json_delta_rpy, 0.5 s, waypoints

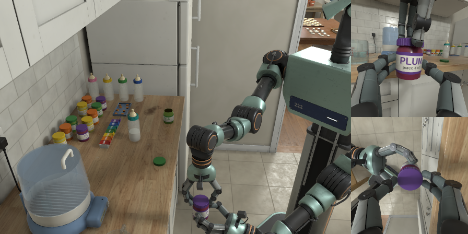R 663 -71 1010, 1 6 -100, 70 -71 -3, 50, tips 0 -34 146, 12 33 147, -12 33 147. L 661 -65 961, 46 -85 26, -88 -48 -2, 47, tips 0 31 144, 12 -32 146, -12 -33 146. Camera 1188 428 1753, -55 -66 -51, -77 64 0

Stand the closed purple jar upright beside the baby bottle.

{"right": {"position": {"x": -0.2, "y": 0.2, "z": 0.1}, "grip": 0.24, "thumb": {"thumb_x": 0.0, "thumb_y": 25.4, "thumb_z": -8.0}, "index": {"index_x": 0.0, "index_y": -20.2, "index_z": -4.9}, "middle": {"middle_x": 0.0, "middle_y": -19.6, "middle_z": -4.9}}, "left": {"position": {"x": 0.1, "y": -0.1, "z": 0.3}, "grip": 0.25, "thumb": {"thumb_x": 0.0, "thumb_y": -23.7, "thumb_z": -7.3}, "index": {"index_x": 0.0, "index_y": 19.2, "index_z": -4.8}, "middle": {"middle_x": 0.0, "middle_y": 19.5, "middle_z": -5.0}}}
